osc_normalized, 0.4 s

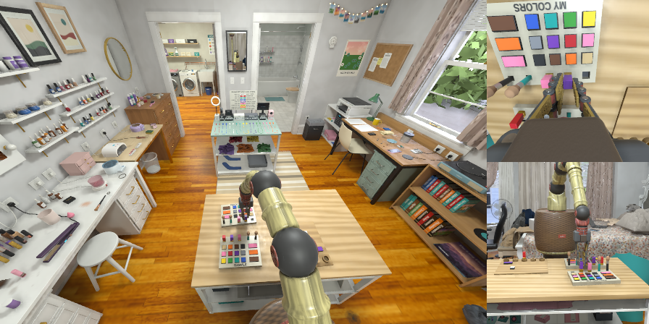R 714 -19 80, -1 0 -100, -12 -99 0, 19. Base. Camera 66 170 1092, 76 -20 -62, -25 -97 0

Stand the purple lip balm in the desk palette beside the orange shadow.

[0.001, 0.000, -0.066, 0.000, 0.000, 0.000, 0.85, 0.000, 0.000, 0.000]
